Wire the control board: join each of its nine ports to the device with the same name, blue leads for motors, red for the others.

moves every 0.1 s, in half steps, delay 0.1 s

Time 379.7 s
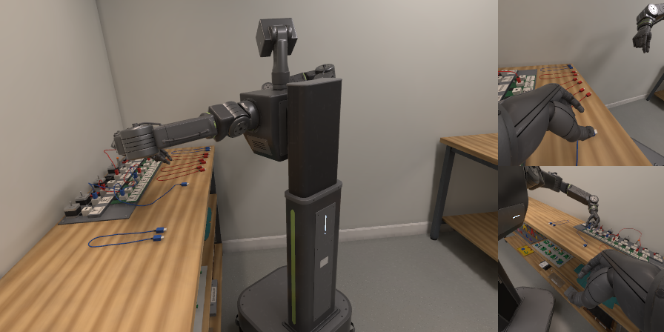C521 R509581601516588456406500466017t512519605i513560605m505536563r492533556l482532550e594529634 L410597545569572501502500400017t512482605i513440605m506464562r491466555l482467550e418553459

B496507482
hold
hold
hold
hold
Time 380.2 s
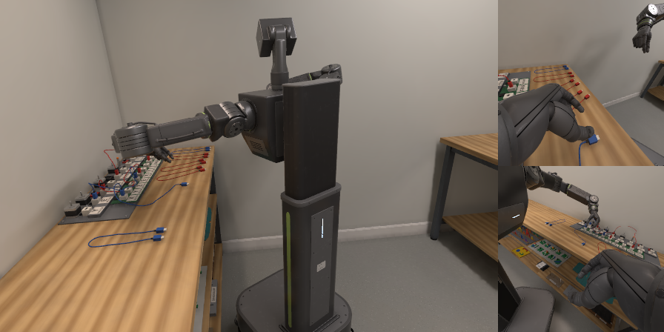C521 R512581600514588455405500470017t512519605i513560605m505536563r492533556l482532550e600529625 L410597549569572498497500400017t512482605i513440605m506464562r491466555l482467550e412553463

hold
L502532500
L503564507
L502592511
L502600511500502500500
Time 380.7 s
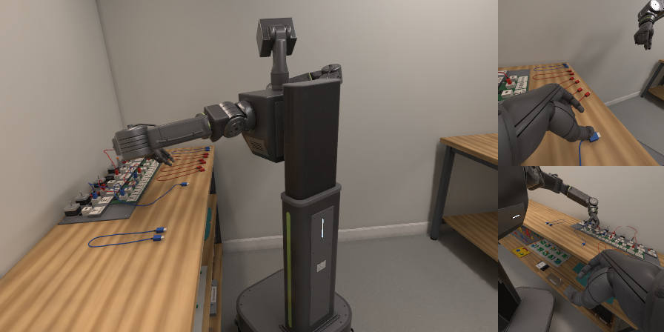C521 R512581600514588455405500470017t512519605i513560605m505536563r492533556l482532550e600529625 L410603549570572498497500400017t512482605i513440605m506464562r491466555l482467550e412555464

L501592508
L503576507
L504548503
L504524501
hold
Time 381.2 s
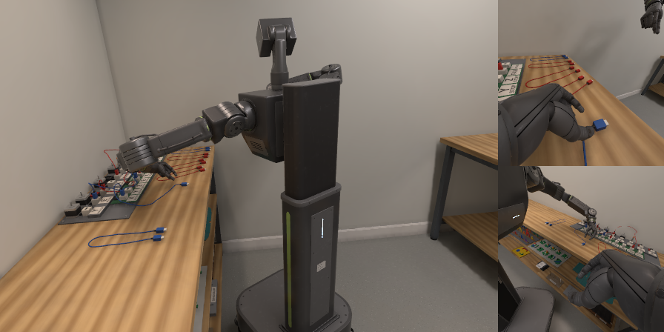C521 R511581600514588455405500470017t512519605i513560605m505536563r492533556l482532550e600529625 L410619551570571497496500400017t512482605i513440605m506464562r491466555l482467550e412565468

hold
hold
L518518499
L537536498
L545544497
L543540497
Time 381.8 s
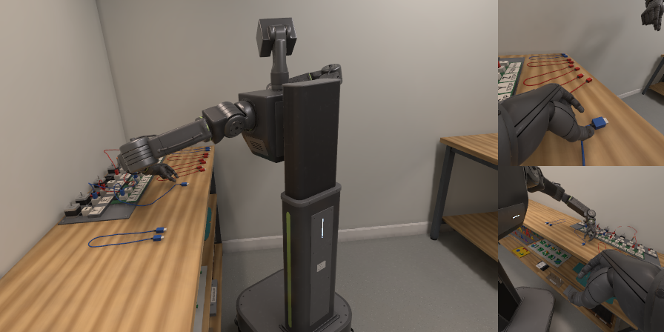C521 R511581600514588455405500470017t512519605i513560605m505536563r492533556l482532550e600529625 L413623551570572497496500400017t512482605i513440605m506464562r491466555l482467550e412566468

L529528499
L518516499
hold
hold
Lt500499499
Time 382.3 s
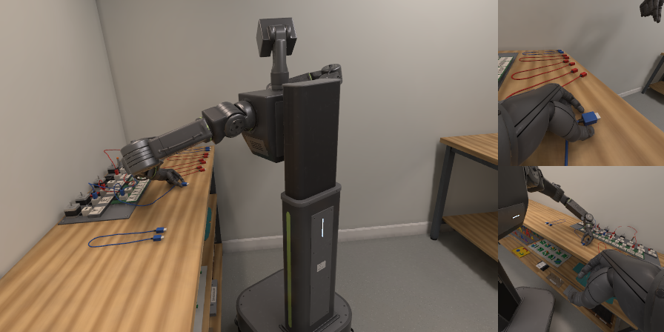C521 R511581600514588455405500470017t512519605i513560605m505536563r492533556l482532550e600529625 L417627551570572497496500400017t513482605i513440605m506464562r491466555l482467550e412567467

hold
Lt499499499
Lt499500500
L504500499t500497500i500505500
L506500499502500502500
Lt500496500i500505500
Li500505500
L504500499500498500500t499497500i500505500
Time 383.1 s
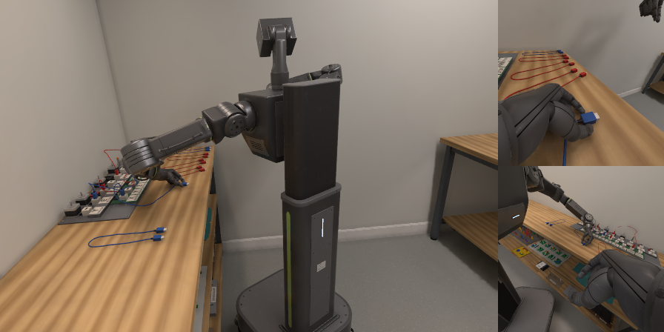C521 R512581600514588455405500470017t512519605i513560605m505536563r492533556l482532550e600529625 L418627551569572497496500400010t513477604i513445605m506464562r491466555l482467550e413567467

Lt499497500i500506500
Lt499497500i500506500
Lt500498500i501504499
L503488496t500494498i501507497m500500498r500500499l500500499
L503468496t501490497i502511496m500500497r500500497l501500498
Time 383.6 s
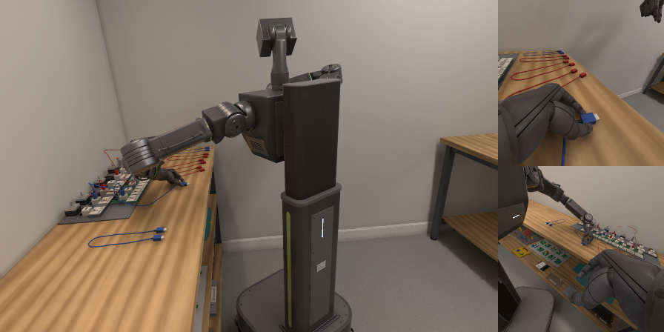C521 R512581600514588455405500470017t512519605i513560605m505536563r492533556l482532550e600529625 L418627551569572498497500400007t513476605i513448606m506464562r491466555l482467550e413567467

L502446498t500491497i501508497
L502434498t501495499i501504499m500500497l501500498
L502442498t500496499i500503499r500500498l500500498
L502462498m500500497
Lr500499498l500499499
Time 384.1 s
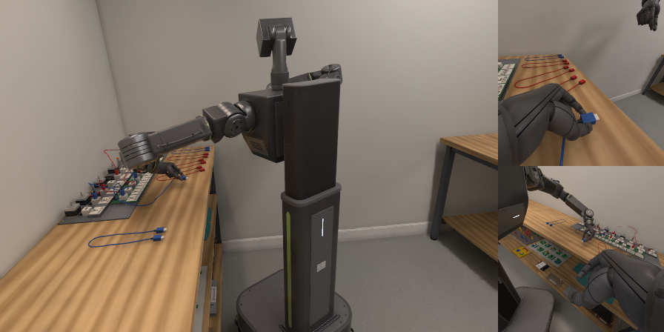C521 R511581600514588455405500470017t512519605i513560605m505536563r492533556l482532550e600529625 L418619550569572498497500400007t513476604i513449605m506463558r492466552l482467547e412561465

Lt501496499l500499499
hold
hold
L494474485500500510500
L487448467500500522500
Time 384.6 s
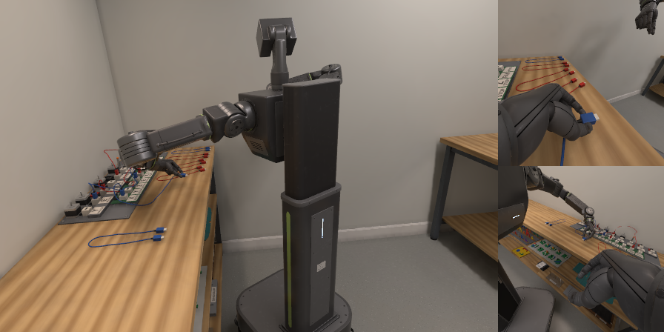C521 R511581600514588455405500470017t512519605i513560605m505536563r492533556l482532550e600529625 L418616550569572498497500400007t513476604i513448605m506464556r492465550l482466546e412560464

L480422450500498535500
L478408439499498540500i501505499
L476402435501498543500t501495499i501506498e546360453
L474398435501498545500t500493499i501507498m500499499r500499499l500500499
L474402439501498545500t500492498i501508497m500499498
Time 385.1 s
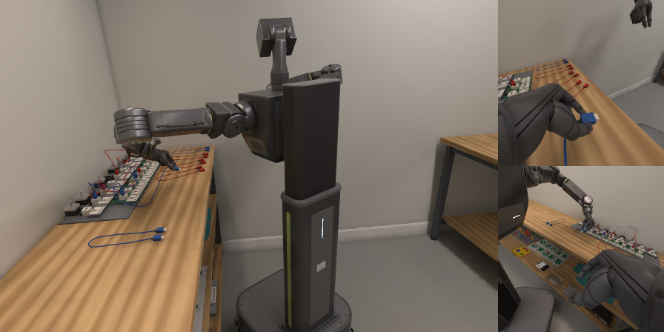C521 R511581599514588455405500470017t512519605i513560605m505536563r492533556l482532550e600529625 L414603542552585499498500400007t513476604i513449605m506464556r492465550l482466546e417538457

L471408444499498544500t501491498r500499498l500499498
L467416454499498544500t501490497i501509497m500500498
L461426465499498544500r500499498
L457436479501498545500
L453446492501496545500t501494498i501506498
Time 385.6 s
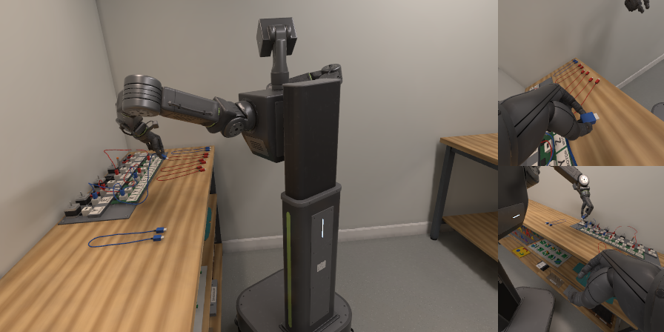C521 R512581600514588455405500470017t512519605i513560605m505536563r492533556l482532550e599529625 L406586531524597499500499400007t513475604i513449605m506463554r492464548l482465544e430519449

L446458505501496545500t501497499i501504499m500500501r500501501e519462507
L442468517501496545500r500501502l501501501
L436478530499498544500i500503499m499500502l501501502
L433486537500498547500t500495499i500504499
L430490543500498547500t500494499i500505499
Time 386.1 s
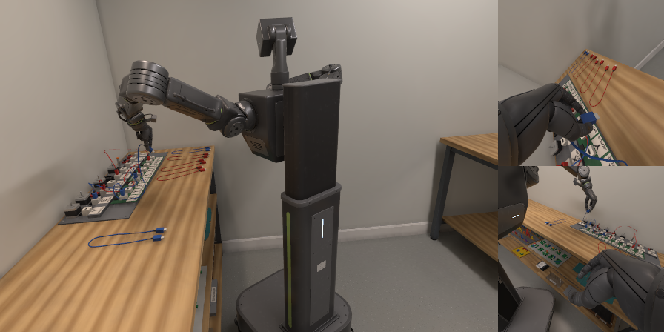C521 R511581600514588455405500470017t512519605i513560605m505536563r492533556l482532550e599529625 L393577533490600499502500400008t514476604i513449605m505463555r492465549l482466545e433511452

L429494547500498547500t500493498i501507498e481456564
L425500548500496547500t500493498i501508497m500500499r500500499l500499499
L419510549500496547500t500492498i501509497
L409526550501498545500t501490497i502509497m500500498r500499498l500499498
L398542550501498543500
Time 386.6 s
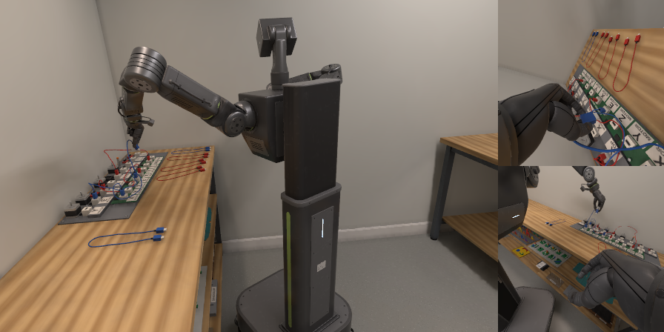C521 R511581600514588455405500470017t512519605i513560605m505536563r492533556l482532550e599529625 L376577542460592498505500400007t513475604i513449605m505463555r492465549l482465544e429501468

L393560547502500537500e462468688
L391572545503502533500t500491498m500499499e451506672
L392582541501502529500e437552625
L393584533502500527500e429582585
L399586524500498524500e432594566
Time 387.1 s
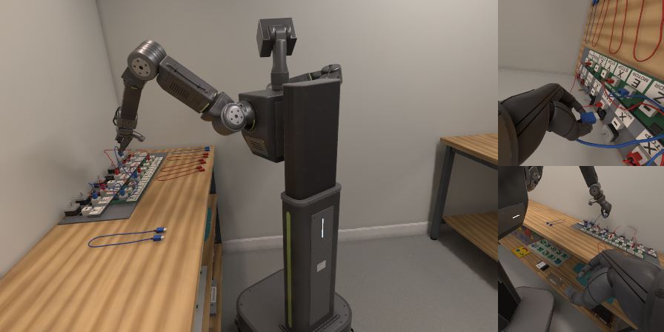C521 R512581600514588455405500470017t512519605i513560605m505536563r492533556l482532550e600529625 L357588551442581498505501400007t513475604i514449605m505462553r492464547l482465543e422500493

L412586518501496520500e442596557
L435584513502498514500e454588545
L458578507500498510500e463580528
L479570503
L492560497
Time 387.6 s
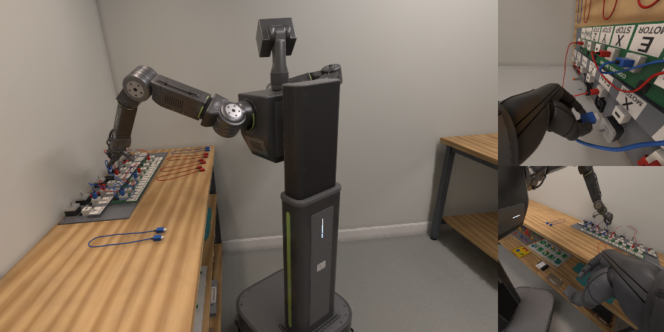C521 R511581600514588455405500470017t512519605i513560605m505536563r492533556l482532550e600529625 L340604556432574498505502400007t513475604i514449605m505462553r492464547l482465543e410517504

L499542496
Lt501494498i500506498
L502510498t501496499i499503499m500501501r500501501l500500501
Lm500501502r500501502l500501502
Lm500501503
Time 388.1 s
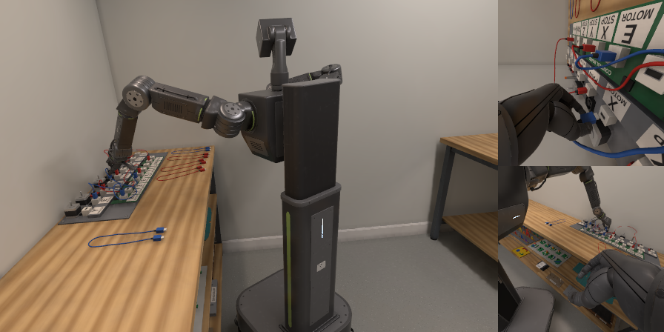C521 R511581600514588455405500470017t512519605i513560605m505536563r492533556l482532550e600529625 L339613556431573498506502400007t514475604i513449605m505462553r492464548l482465543e408523506

Lt500496499
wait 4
L502496498
hold
hold
hold
L504502499500498510500e501500518
L504506499497496516500
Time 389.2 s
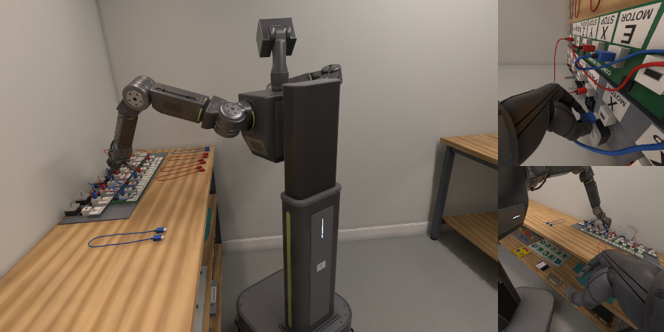C521 R511581600514588455405500470017t512519605i513560605m505536563r492533556l482532550e600529625 L339613556431573498506502400007t514475604i513448605m505463556r492465549l482466545e408523506

L505510497497496516500e501504529
L502508498e498510512
Le495512493
L500502498500500502500
hold
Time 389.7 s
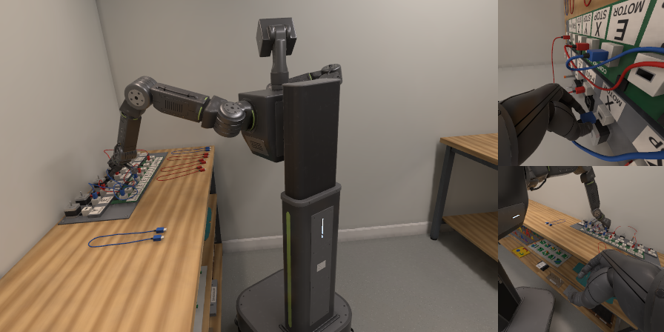C521 R511581600514588455405500470017t512519605i513560605m505536563r492533556l482532550e600529625 L339614556426567496507502400007t514475604i513448605m505463556r492465549l482466545e408524509

hold
L502498498
Lt499496499i501504499m500500501r500500501l501500501
hold
hold
hold
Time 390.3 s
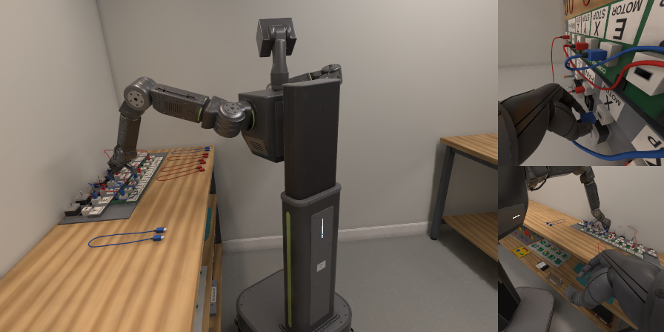C521 R511581600514588455405500470017t512519605i513560605m505536563r492533556l482532550e600529625 L339614556426567496507501400007t513475604i513448605m505463556r492465550l482466546e408524508

L502500498
L502502498
L502504498
L502504498502502500500
L502504498502512500500
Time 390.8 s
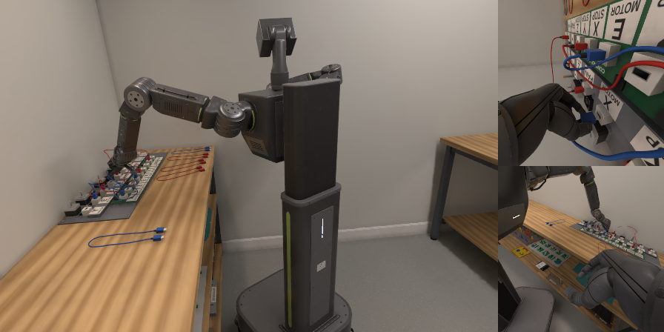C521 R511581600514588455405500470017t512519605i513560605m505536563r492533556l482532550e600529625 L339615556426567495507501400007t513475604i513448605m505463556r492465550l482466546e408525509

L502502498502518500500
L500502498500508500500
L500502500500490500500
L502502502500476500500e509490556
L501502504500470500500t501496499i500505499e511490559
